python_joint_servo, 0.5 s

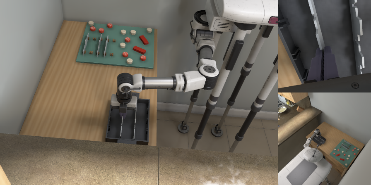R joints -91 95 89 84 84 91 99, 621 437 50, 1 -2 -100, -100 2 -1, 2. Torso joints 598. Base. Camera 602 1287 1140, -4 -68 -74, -100 -3 8
arm.servo_j([-1.591, 1.665, 1.562, 1.459, 1.459, 1.587, 1.720])
arm.gripper.move(0.002)
torso.move(0.598)
base.move(0.000, 0.000, 0.000)

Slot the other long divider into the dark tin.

arm.servo_j([-1.591, 1.655, 1.581, 1.475, 1.484, 1.569, 1.705])
arm.gripper.move(0.000)
